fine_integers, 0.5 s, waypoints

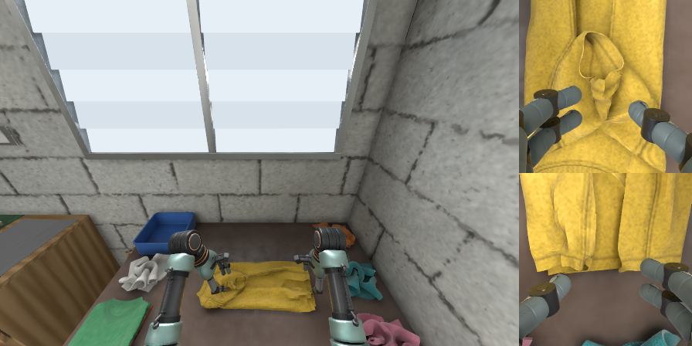R 525 -190 72, 11 5 -99, 99 0 11, 59, tips 0 -39 145, 12 37 147, -12 37 147. L 519 129 73, 9 -38 -92, -100 -1 -9, 39, tips 0 29 146, 12 -28 147, -12 -28 147. Base. Head 0 28. Camera 146 0 711, 88 0 -47, 0 -100 0
52474,-18958,7203,21847,21947,1803,5886,0,-3864,14550,1151,3724,14694,-1152,3741,14671,51900,12894,7332,20366,-20415,4985,3941,0,2855,14588,1151,-2806,14687,-1151,-2786,14713,0,0,0,8,4873

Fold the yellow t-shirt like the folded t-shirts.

53529,-18071,4629,22081,22177,728,6050,0,-3939,14550,1151,3820,14694,-1151,3836,14671,52972,11742,4063,20479,-20497,4520,3921,0,2870,14585,1152,-2826,14681,-1152,-2807,14707,-5,-9,1,6,4896
